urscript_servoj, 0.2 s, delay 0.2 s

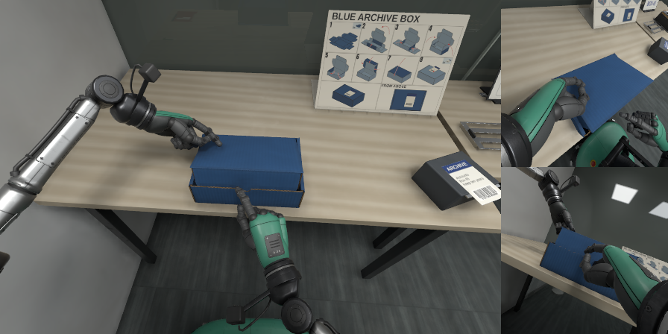R joints -17 21 -41 114 76 26 -62, 377 14 802, 70 39 -59, 64 3 77, 0, tips 32 78 95, 28 112 120, 5 41 64, -10 38 59, -22 38 55. L joints 41 37 -30 91 80 -81 26, 490 113 885, -52 -54 -67, -85 37 37, 0, tips 32 -78 94, 29 -110 121, 6 -40 64, -10 -38 59, -22 -37 54. Torso joints 250. Base. Head 0 45. Camera 132 0 1295, 62 0 -79, 0 -100 0
servoj([-0.2967, 0.3660, -0.7109, 1.9951, 1.3299, 0.4605, -1.0832]) # right
rq_move(255) # right
set_thumb([0.032, 0.078, 0.095]) # right
set_index([0.028, 0.112, 0.120]) # right
set_middle([0.005, 0.041, 0.064]) # right
set_ring([-0.010, 0.038, 0.059]) # right
set_little([-0.022, 0.038, 0.055]) # right
servoj([0.7098, 0.6405, -0.5183, 1.5922, 1.4043, -1.4092, 0.4591]) # left
rq_move(255) # left
set_thumb([0.032, -0.078, 0.094]) # left
set_index([0.029, -0.110, 0.121]) # left
set_middle([0.006, -0.040, 0.064]) # left
set_ring([-0.010, -0.038, 0.059]) # left
set_little([-0.022, -0.037, 0.054]) # left
set_torso([0.250])
set_base([0.000, 0.000, 0.0000])
set_head([0.0004, 0.7838])

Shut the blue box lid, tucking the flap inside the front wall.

servoj([-0.5092, 0.6708, -0.5039, 2.2598, 1.3883, 0.4734, -0.9526]) # right
set_index([0.029, 0.111, 0.121]) # right
set_ring([-0.009, 0.038, 0.058]) # right
set_little([-0.021, 0.038, 0.054]) # right
servoj([0.6653, 0.6465, -0.5256, 1.5886, 1.3956, -1.3853, 0.4331]) # left
set_thumb([0.033, -0.078, 0.095]) # left
set_index([0.026, -0.103, 0.124]) # left
set_ring([-0.010, -0.037, 0.059]) # left
set_little([-0.021, -0.038, 0.055]) # left
set_base([0.000, 0.000, 0.0001])
set_head([0.0034, 0.7828])
